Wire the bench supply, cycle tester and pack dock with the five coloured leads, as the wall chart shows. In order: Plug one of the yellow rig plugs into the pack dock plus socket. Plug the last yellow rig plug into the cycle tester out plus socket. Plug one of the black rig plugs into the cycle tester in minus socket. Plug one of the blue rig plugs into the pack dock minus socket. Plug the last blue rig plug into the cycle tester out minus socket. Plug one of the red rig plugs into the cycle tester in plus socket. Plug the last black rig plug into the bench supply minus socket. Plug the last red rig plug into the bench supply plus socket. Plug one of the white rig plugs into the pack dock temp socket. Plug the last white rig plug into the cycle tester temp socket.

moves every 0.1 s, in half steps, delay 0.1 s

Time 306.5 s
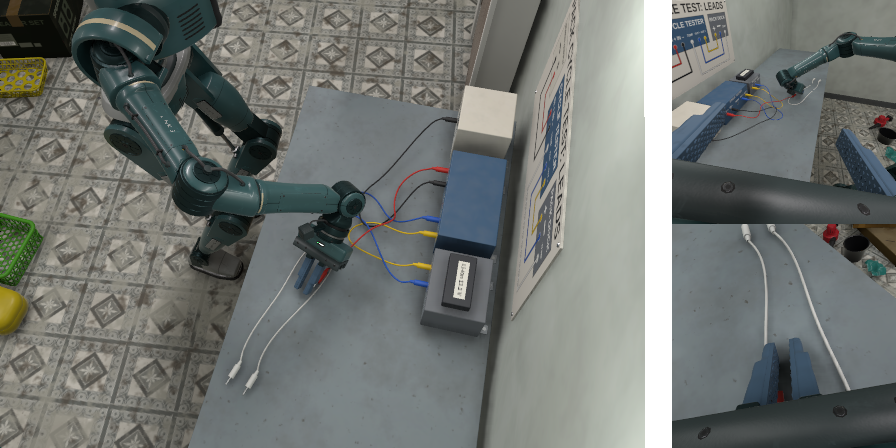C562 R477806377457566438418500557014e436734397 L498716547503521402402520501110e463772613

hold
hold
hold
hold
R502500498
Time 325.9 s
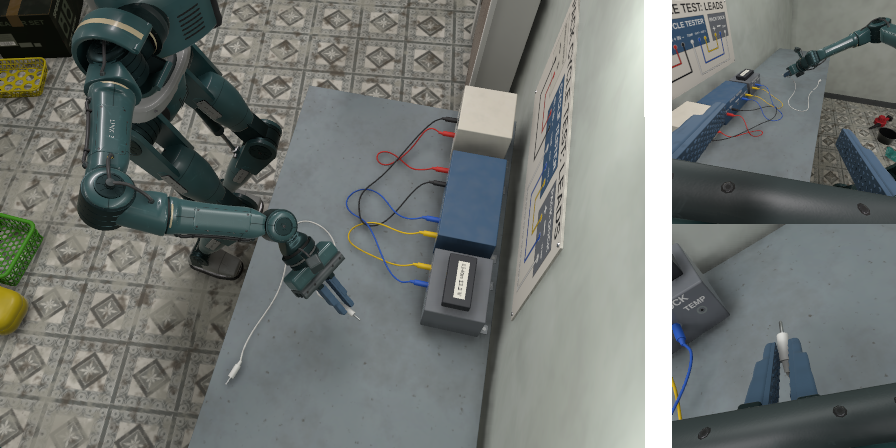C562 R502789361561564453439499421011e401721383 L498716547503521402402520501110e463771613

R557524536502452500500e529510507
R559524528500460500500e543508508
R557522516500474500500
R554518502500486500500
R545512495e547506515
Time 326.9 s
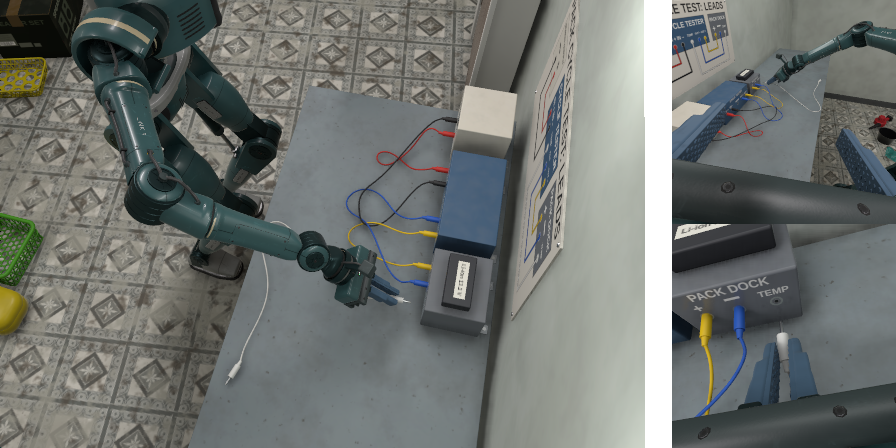C562 R525797368575564483477500403011e419724387 L498716547503521402402520501110e463771613

hold
hold
hold
R498502502
hold
hold
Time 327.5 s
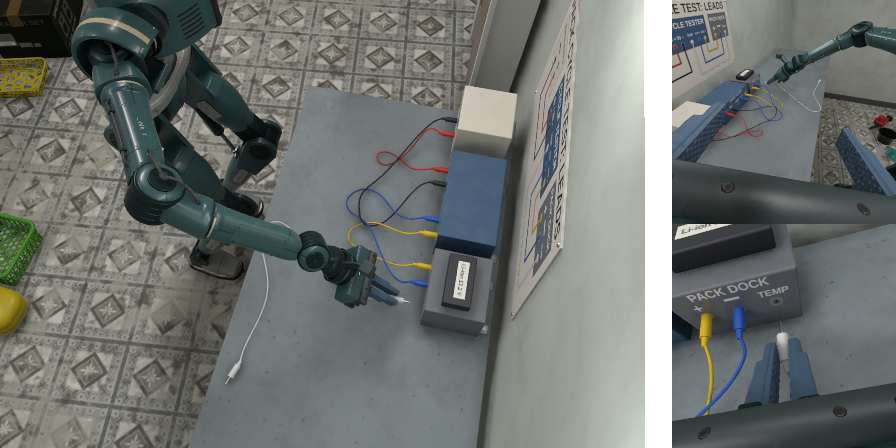C562 R525797369575564483477500403011e419725387 L498716547503521402402520501110e463771613

hold
R504498498
R508498497
R514498497500500498500
R519496496
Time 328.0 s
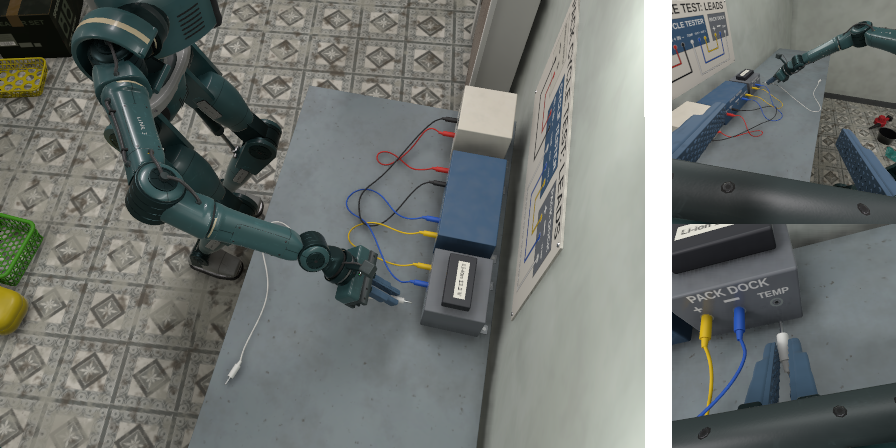C562 R526797368575564483477500403011e420724388 L498716547503521402402520501110e463771613

R519498496e516510506
R519498496
R517500496
R517498496
R515498495e510512505
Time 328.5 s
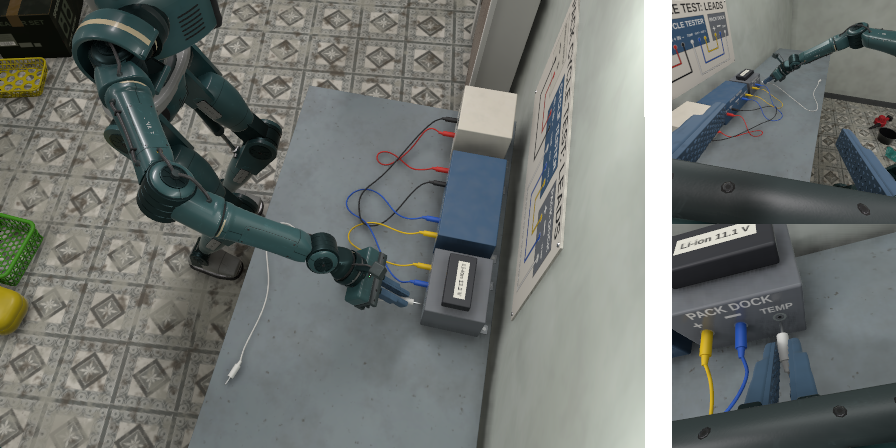C562 R531796367575563483477500403011e424726390 L498716547503521402402520501110e463772613

R510500497e504516502
hold
hold
hold
R506500499
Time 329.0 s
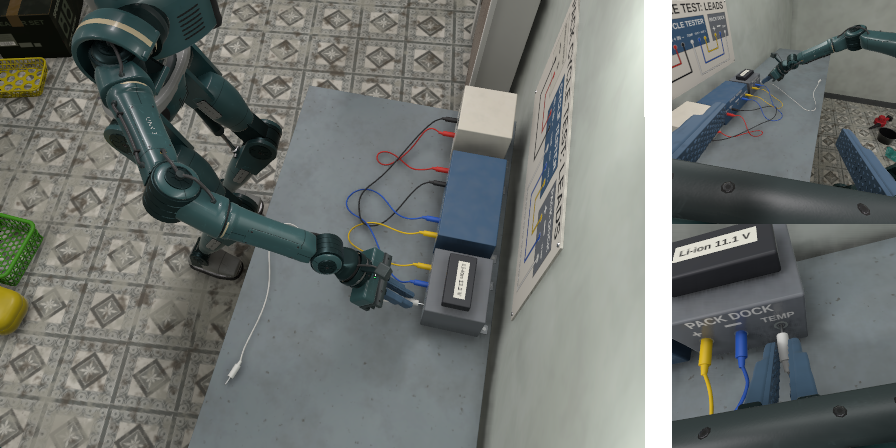C562 R533796367575563482477500403011e426728390 L498716547503521402402520501110e463772613

R510500497
R517500496
R522500496
R519500496
R519500496
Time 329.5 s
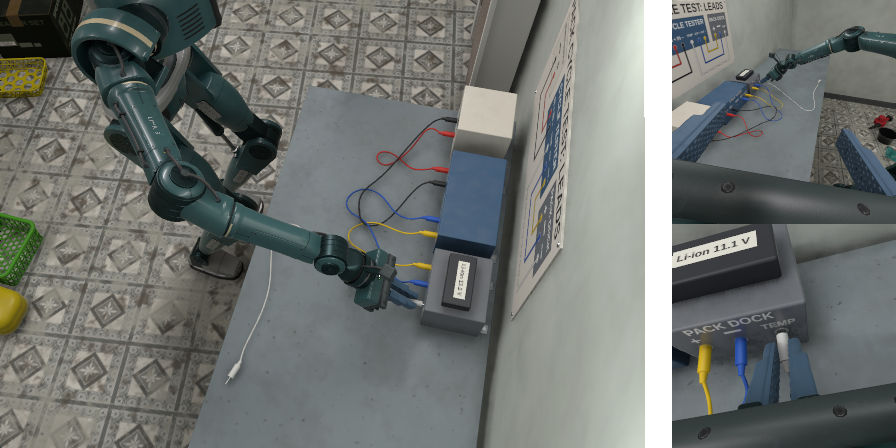C562 R535796366575564483477500403011e428729392 L498716547503521402402520501110e463772613

R519500496
hold
hold
hold
R508500499
R506500501
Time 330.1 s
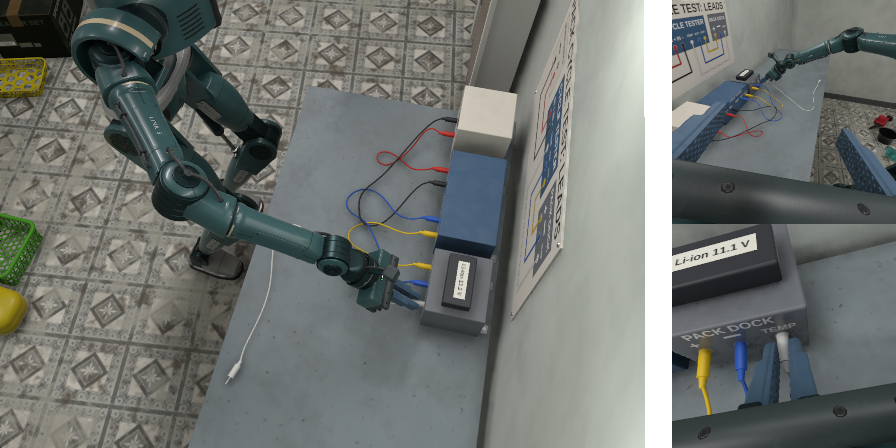C562 R536796366575564483477500403011e429730392 L498716547503521402402520501110e463772613

R502500500
R500500502
hold
hold
hold
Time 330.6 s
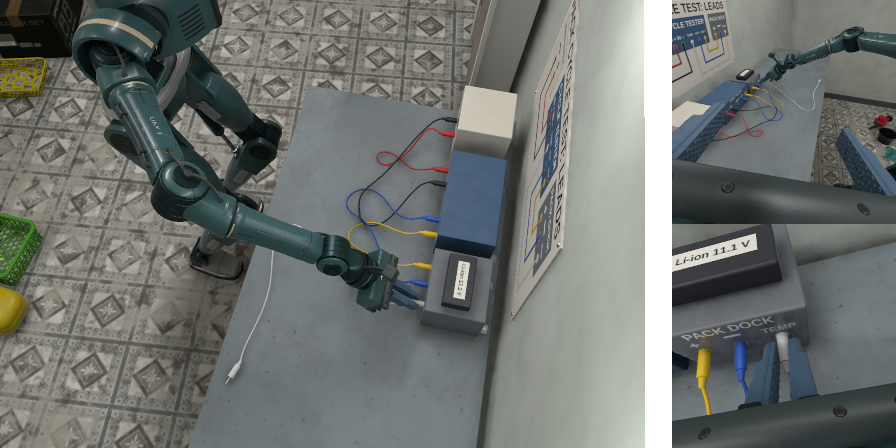C562 R536796366575563482477500403011e428729392 L498716547503521402402520501110e463772613

hold
R500498502
hold
hold
R500498502500500500514
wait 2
R498500500
R494494501
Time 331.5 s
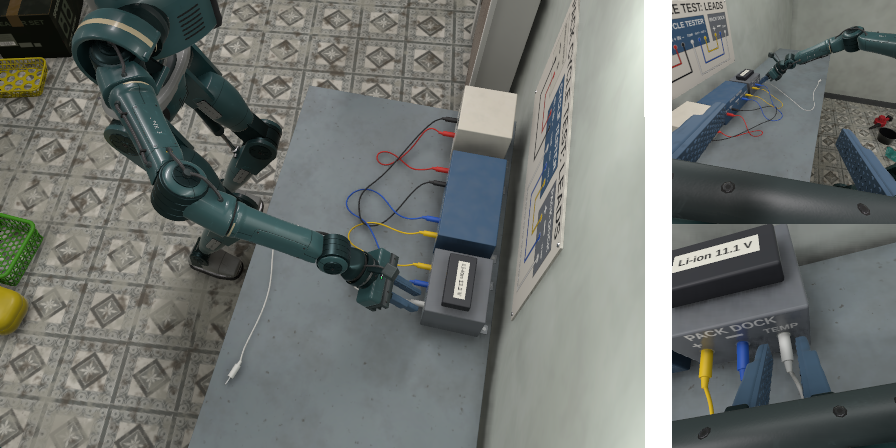C562 R536796366575563482477500403025e428729392 L498716547503521402402520501110e463772613

R488484503
R476470504500502500500
R457456504500506500500
R444458500500514500504
R435474489500528500500
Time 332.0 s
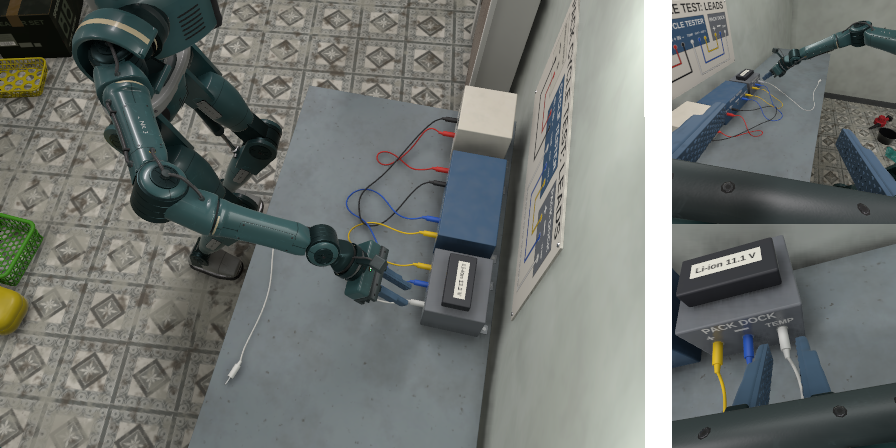C562 R527788367574563478472500404025e417723387 L498716547503521402402520501110e463772613

R432488481500540500500
R430500475500548500500
R429504471500554498500
R427508470500554498500e478502496
R424508472500554498500
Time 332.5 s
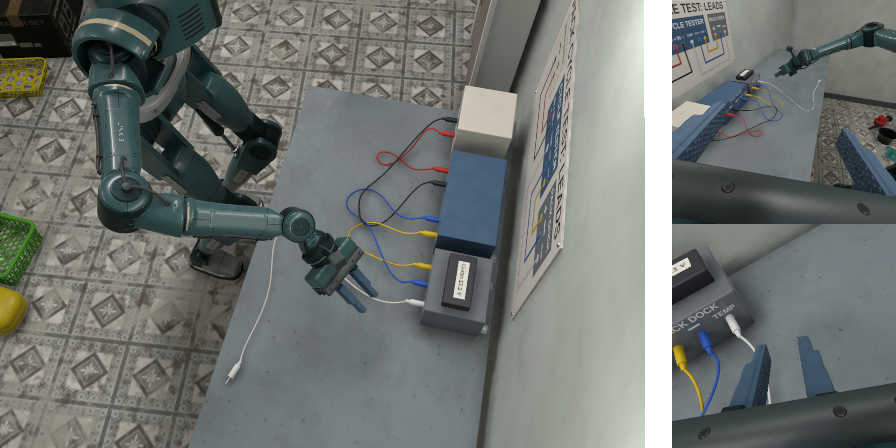C562 R509787361560563451437500422029e407725384 L498716547503521402402520501110e463772613

R424508472500554500500
R424512474502554500500
R422512476502554500500
R422512476502554502500
R424510478502554500500
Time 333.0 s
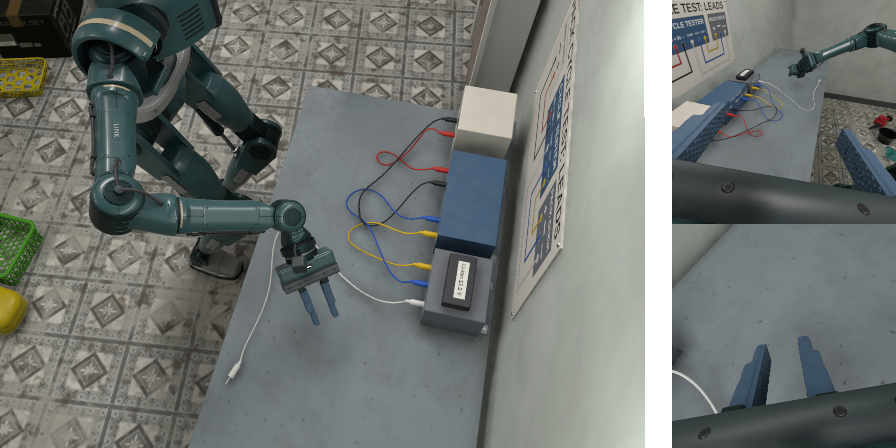C562 R486789353526564427405501467029e403726384 L498716547503521402402520501110e463772613

R422510480500554500500
R422510480500552502500e504500500
R424510480502552500500e504498500
R423510482502554500500e502500500
R423510484502552500500e500504500
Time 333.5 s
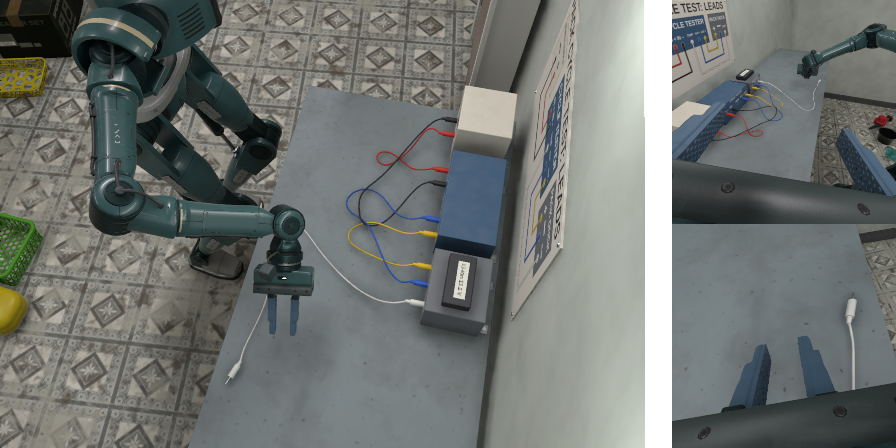C562 R467792348491564424401501512029e403726384 L498716547503521402402520501110e463771613

R429508485500550500500e502502500
R441508488500542500500
R461504492500528500500
R476502496500516502500
hold
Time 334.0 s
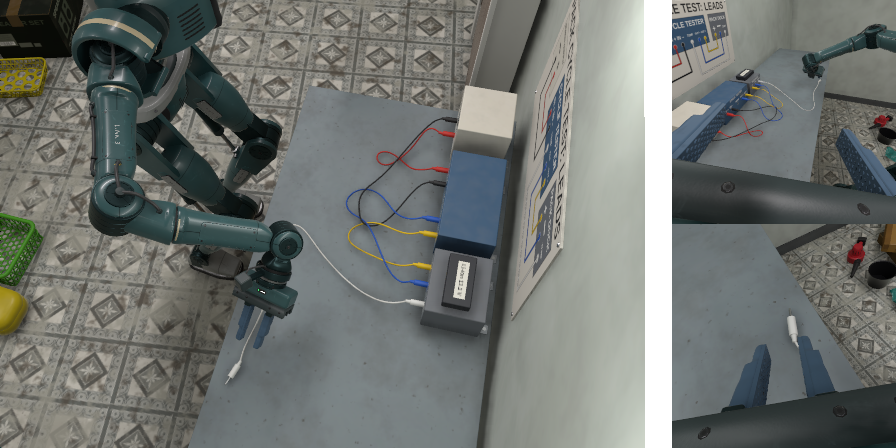C562 R452793345464564432412501547029e403727384 L498716547503521402402520501110e463772613

hold
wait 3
R500502498
hold
hold
hold
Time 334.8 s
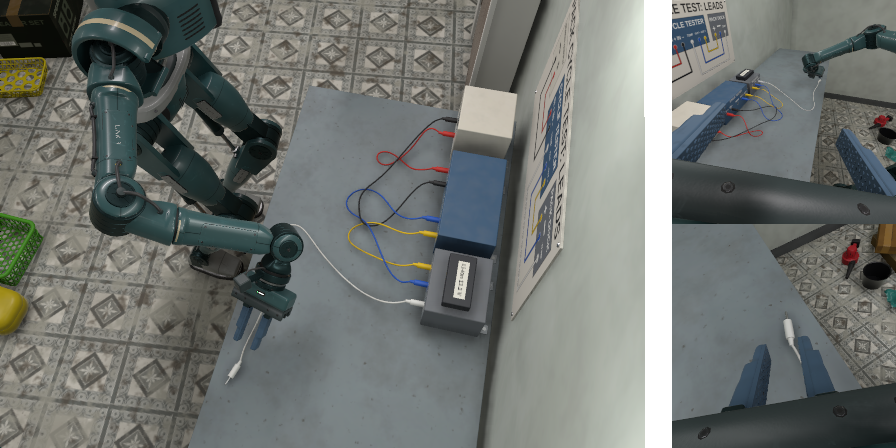C562 R451794344463564433413500549029e403727384 L498716547503521402402520501110e463772613

R496504496
R493510489
R484518478
R479526472502502498500
R477532467
R479532470
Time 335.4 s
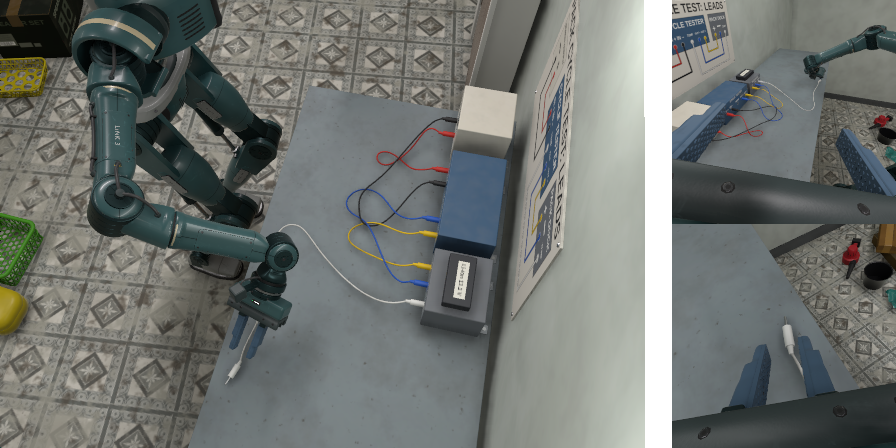C562 R448797340463564433413500549029e402728384 L498716547503521402402520501110e463772613

R484530478
R489528485
R495522491
R498516496
R500508500
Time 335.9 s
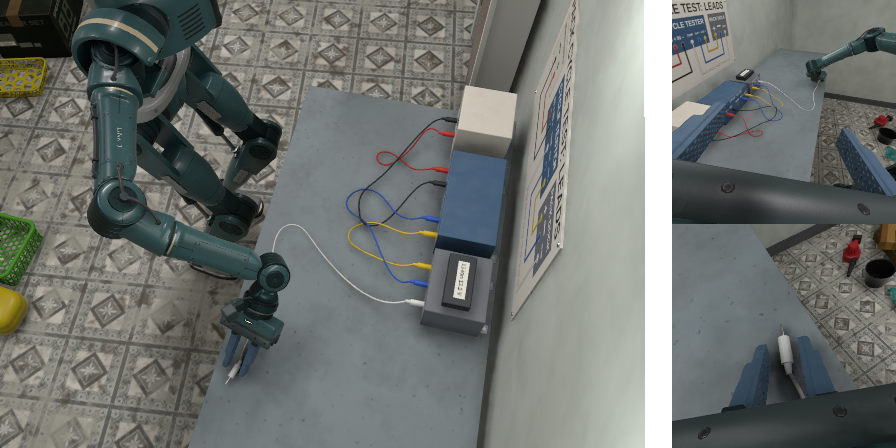C562 R444806334463565434413500549029e402730384 L498716547503521402402520501110e463772613

hold
hold
R500504500500500500472
hold
hold
hold
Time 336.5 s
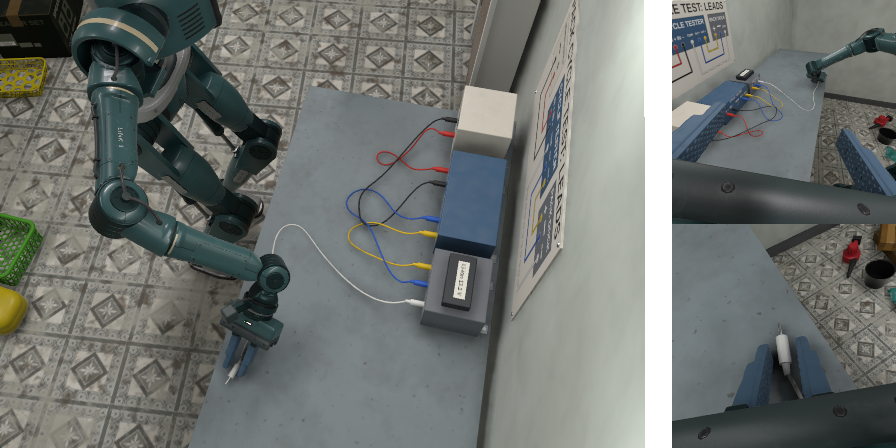C562 R444806335462564433413500550021e402731384 L498716547503521402402520501110e463772613

hold
hold
hold
hold
R504490502
R507476507
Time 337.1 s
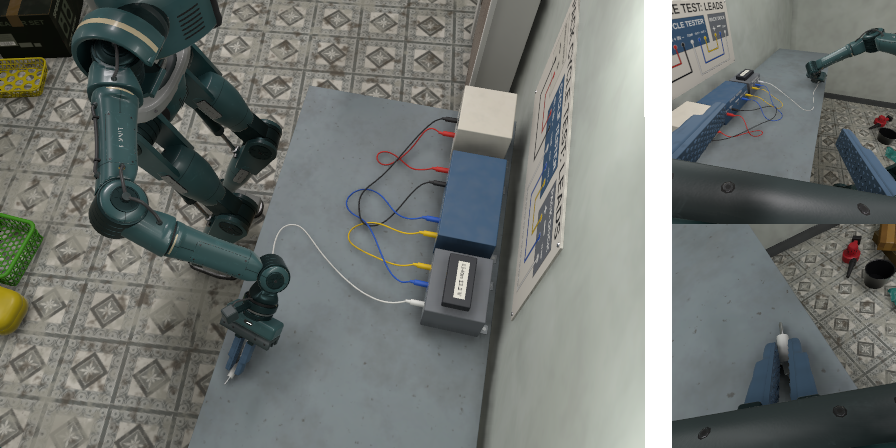C562 R444805335463564433413500549011e402730384 L498716547503521402402520501110e463772613

R514454516500496500500
R523440527500490500500
R542442543500478500500
R558450558500466502500
R571456572500458502500
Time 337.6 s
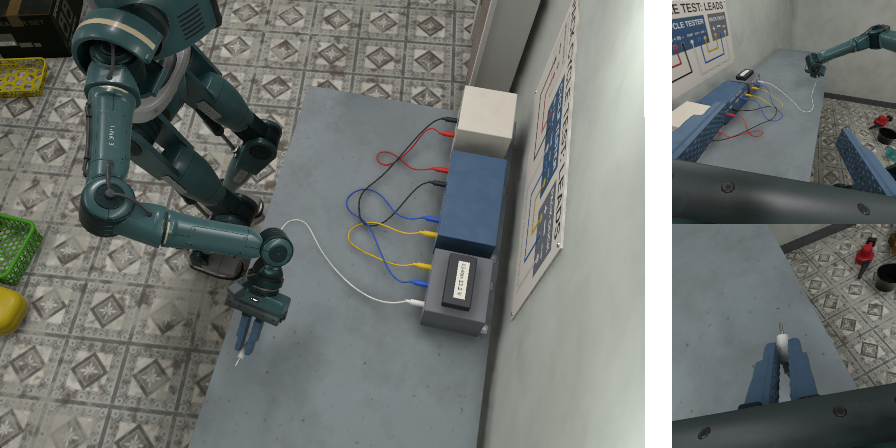C562 R454792344474565428406500534011e399727383 L498716547503521402402520501110e463772613

R578460578500452500500
R580466583500450500500e514486499
R582472585500448500500
R584478587498448500500
R583484589500448500500
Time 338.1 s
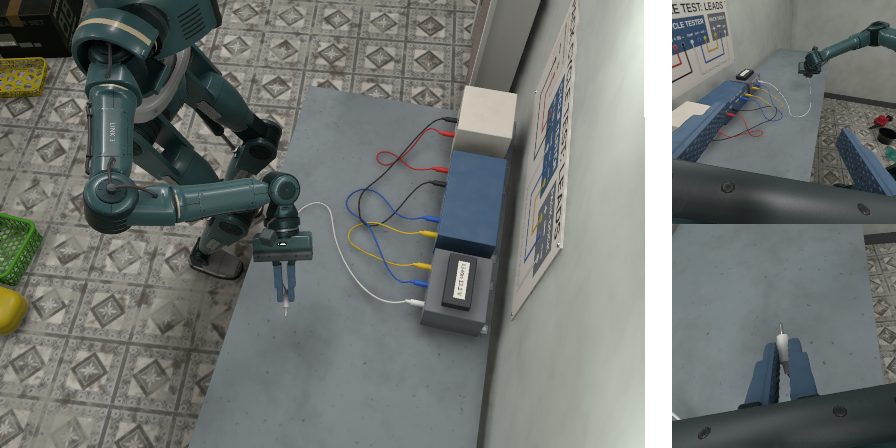C562 R473783365506564424400500492011e401724383 L498716547503521402402520501110e463772613

R585488589500448500500
R583492589500448498500
R583498593500448500500e541496508
R583504593500448500500e545494511
R583510593500448500500
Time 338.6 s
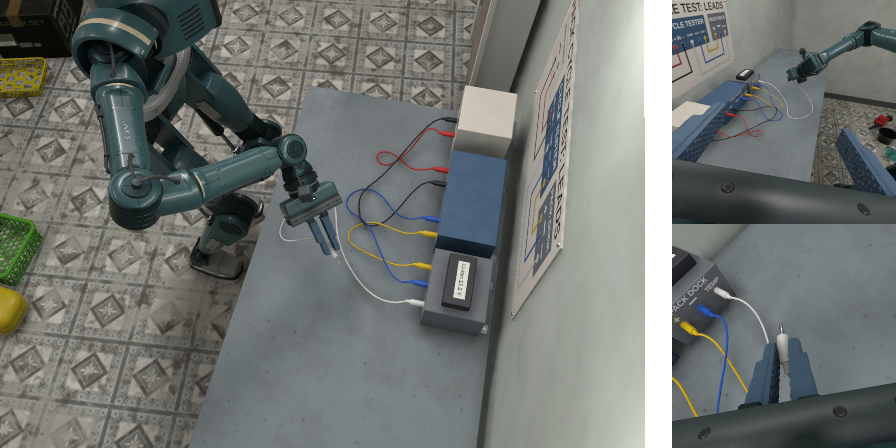C562 R496781390542564436416500446011e412724385 L498716547503521402402520501110e463771613

R581516593500448500500
R581520595500446500500
R579526595500448498500e550506521
R575532592500450498500
R570532586500454500500
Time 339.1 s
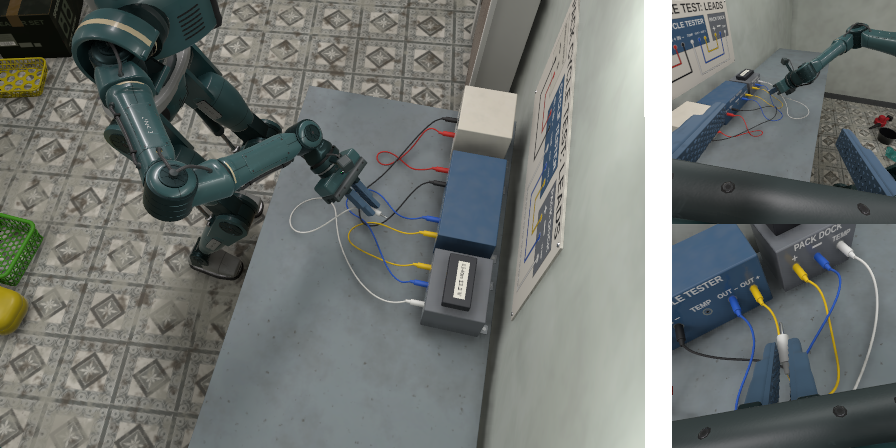C562 R520788419569564466456500410011e428726391 L498716547503521402402520501110e463772613

R564530565500462500500
R560526540500474500500
R556520518502486500500
R550516499502494500500e530502521
R541512492
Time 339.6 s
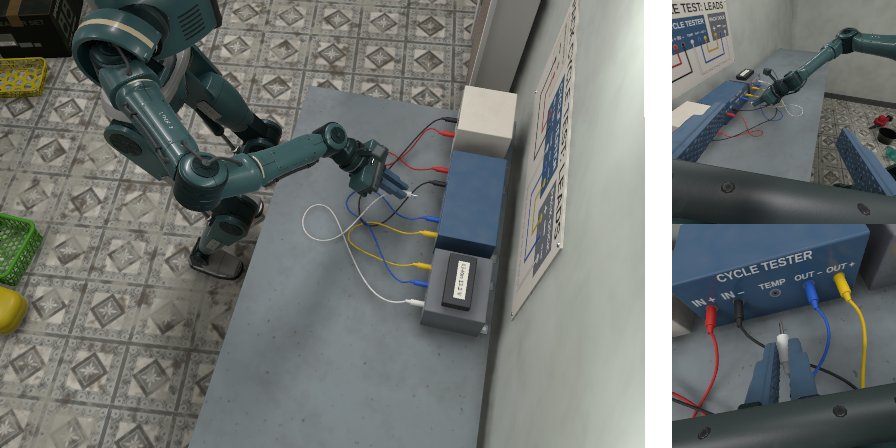C562 R536794429575564482477501403011e438729398 L498716547503521402402520501110e463771613

R531508491
R515506495
hold
R500498500
hold
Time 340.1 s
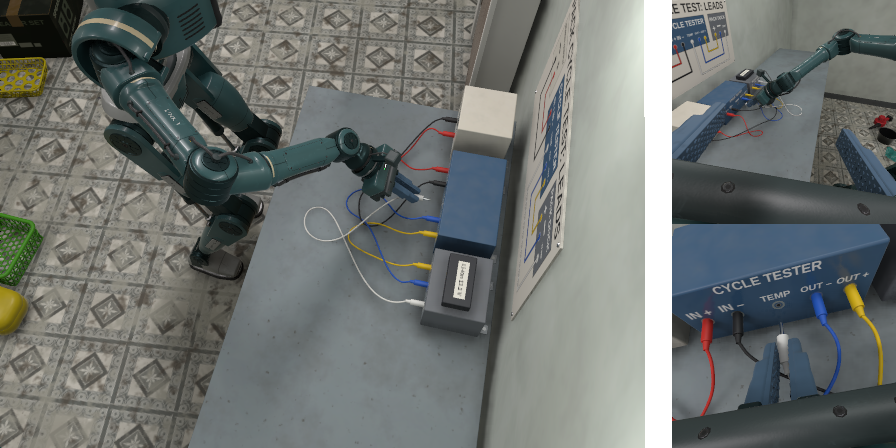C562 R540795428575564482477501403011e441730400 L498716547503521402402520501110e463772613

hold
R504502498
R508502497
R515504495498500500500
R519504494
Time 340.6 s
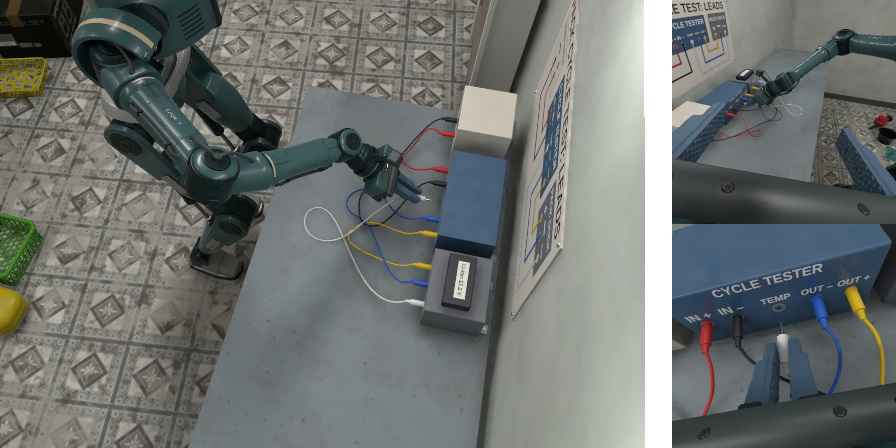C562 R541796428575564482477500403011e441730400 L498716547503521402402520501110e463772613

R519504496
R517502496500498500500
R515500495
R515500495
R514500497
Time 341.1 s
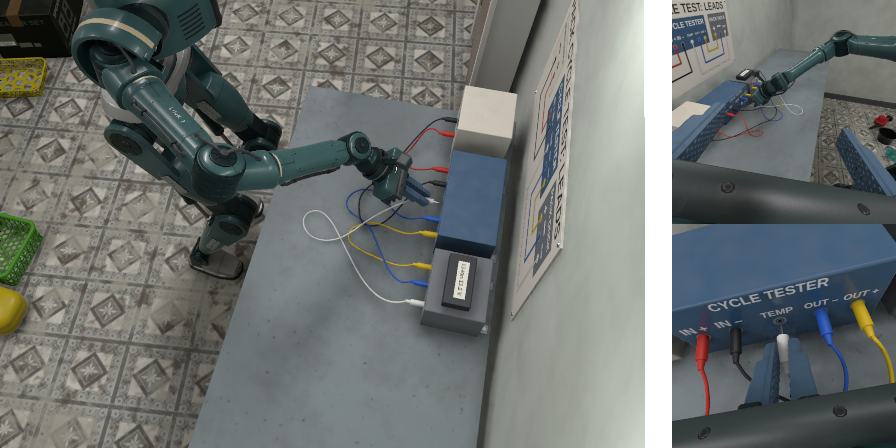C562 R546796426575564482477500403011e444731403 L498716547503521402402520501110e463771613

R510500497
R506498499
hold
hold
R506498497
R510498497
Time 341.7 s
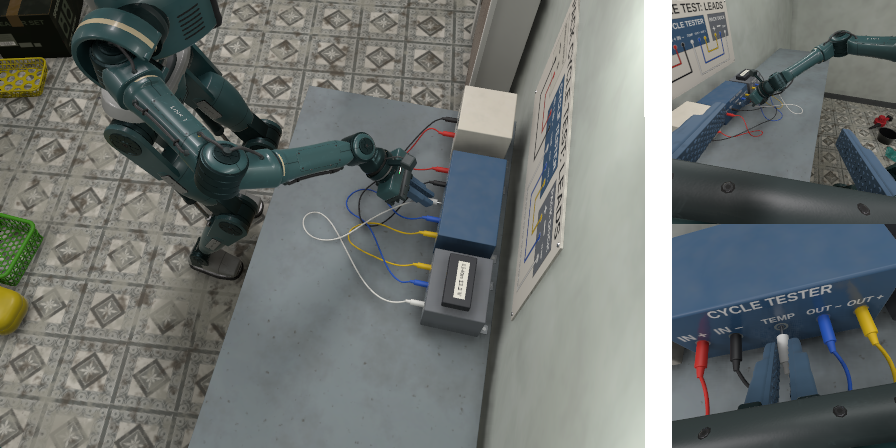C562 R547796426575564483477500403011e445731404 L498716547503521402402520501110e463771613

R517498496
R521498494e513496511
R519498494e513494511
R521498494
hold
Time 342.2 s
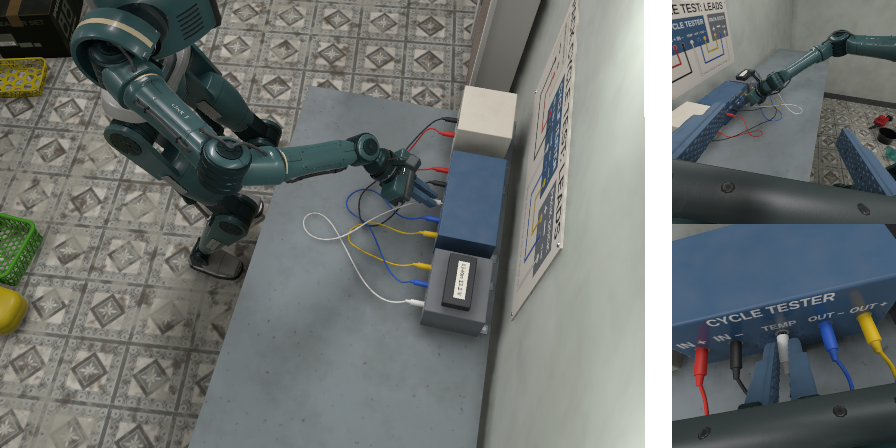C562 R549796426574565483477500403011e447730405 L498716547503521402402520501110e463771613

hold
R508498497
R504498498
R502498500
R500498500
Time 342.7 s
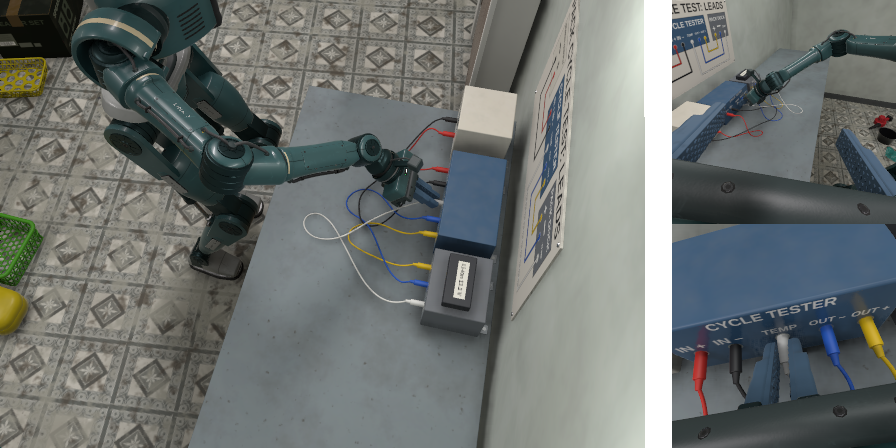C562 R550797425575564483477500403011e447730406 L498716547503521402402520501110e463771613

R498498500
hold
hold
R500496500500500500514
hold
R498498500
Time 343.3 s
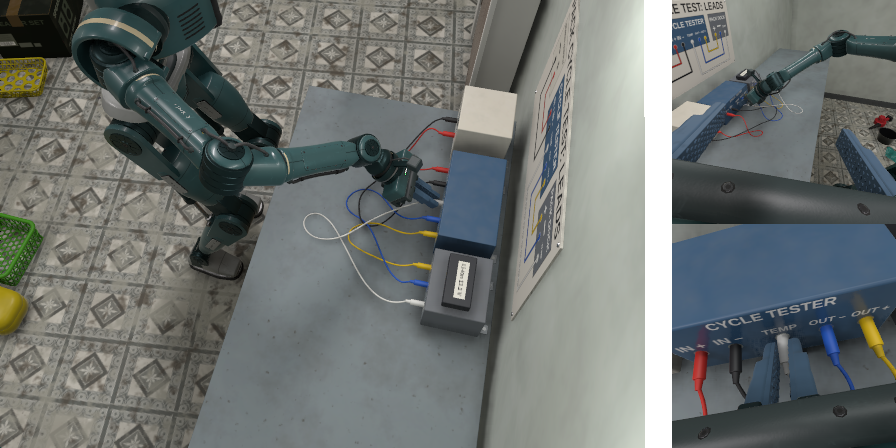C562 R550796425575564483478500403017e447730405 L498716547503521402402520501110e463771613

hold
R498500500
R494492501
R485480505
R469462509
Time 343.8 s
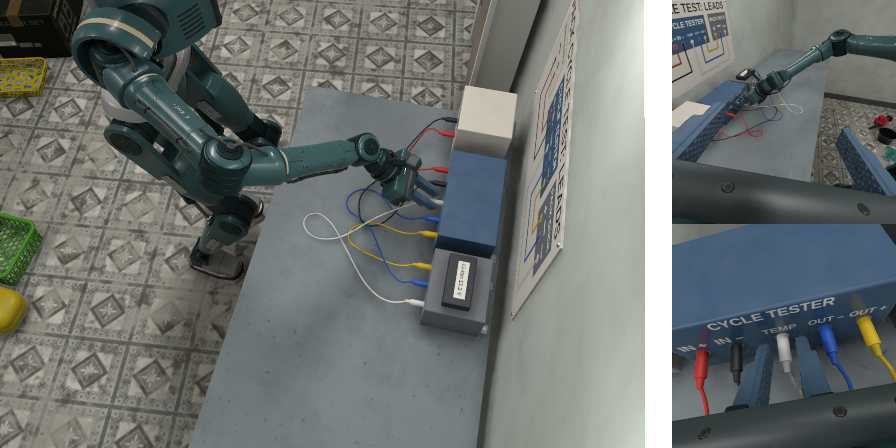C562 R549795425575564483477500403025e446729404 L498716547503521402402520501110e463771613

R455444511500500500535
R438432514498500498500
R426428516498500496500e448462460 Le502500500
R418428518498500496500e445464464
R416428517498500496500e443470468
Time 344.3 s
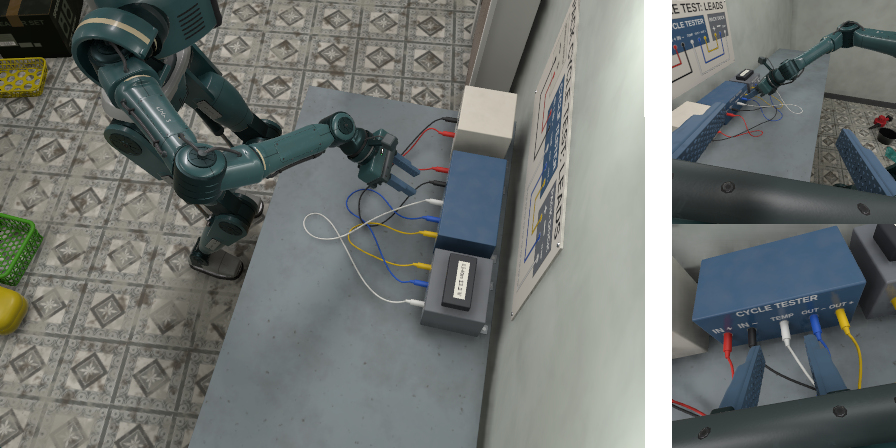C562 R533778429576562482477500403050e433720394 L498716547503521402402520501110e463772613

R416430517501502494500e441476470
R416432517501500494500e440480474
R424438516498500496500e448484479
R436448514498500496500e457486486
R457466510
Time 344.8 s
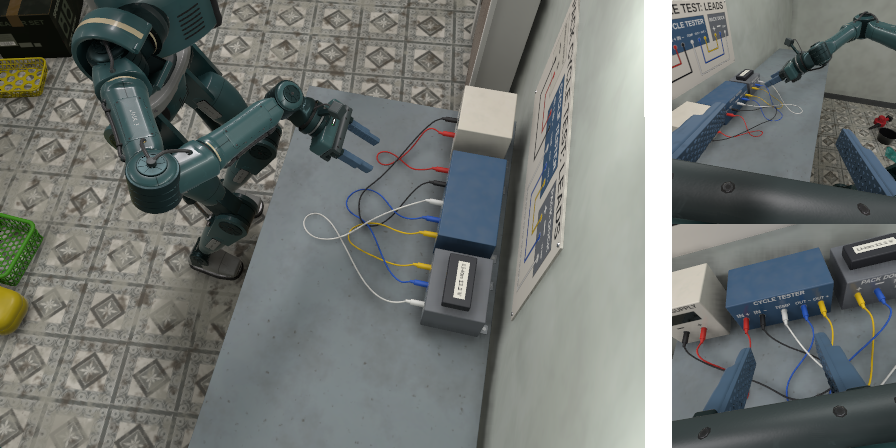C562 R511760434579558481477500403060e418715387 L498716547503521402402520501110e463772613

R473480505
R490490503
hold
R500500500
hold
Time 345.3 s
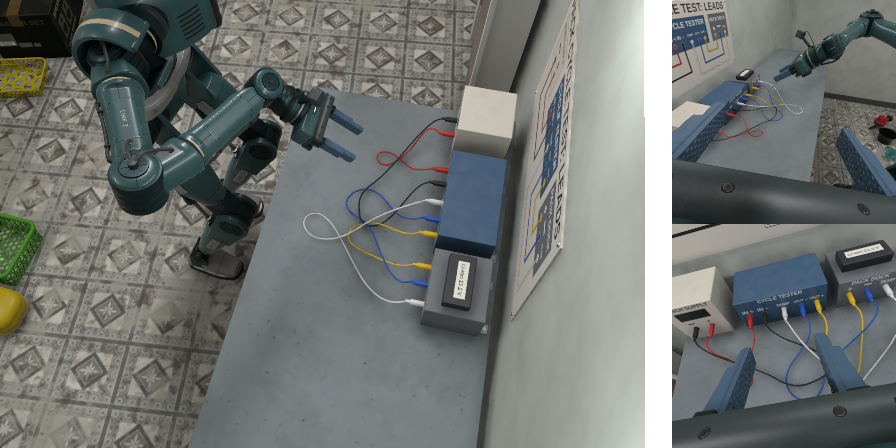C562 R506756435580557481477500403060e416714387 L498716547503521402402520501110e463772613

hold
hold
hold
hold
hold
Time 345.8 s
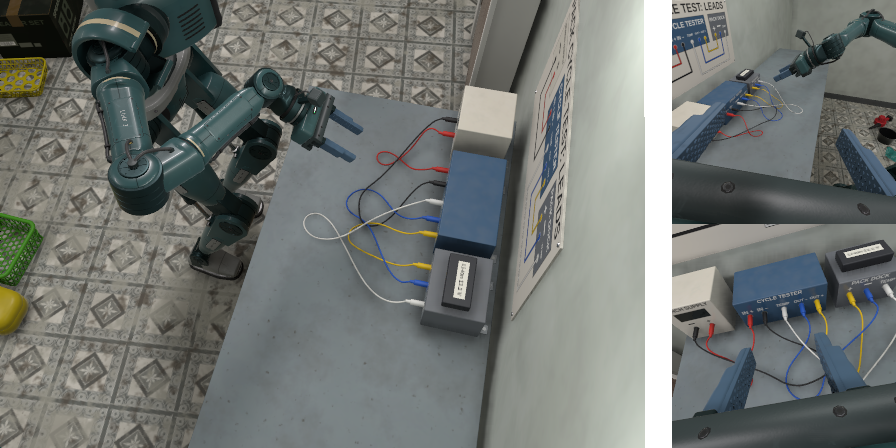C562 R506756435580557481477500403060e416714387 L498716547503521402402520501110e463772613

hold
hold
hold
hold
hold
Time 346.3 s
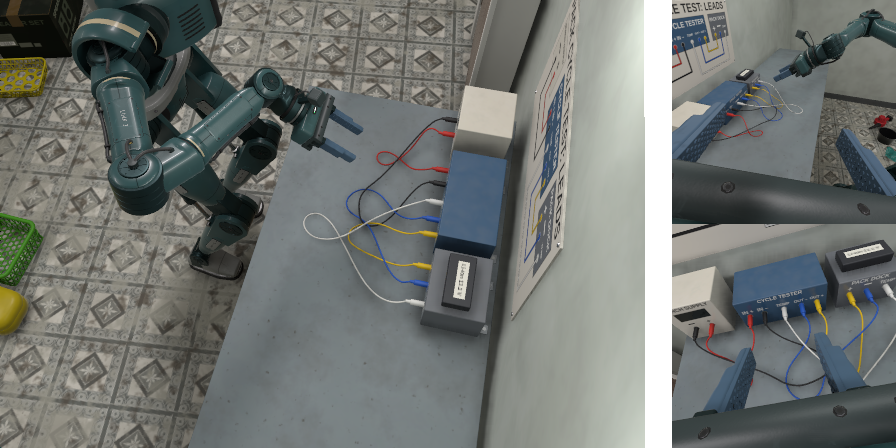C562 R506756435580557481477500403060e416714387 L498716547503521402402520501110e463772613

done
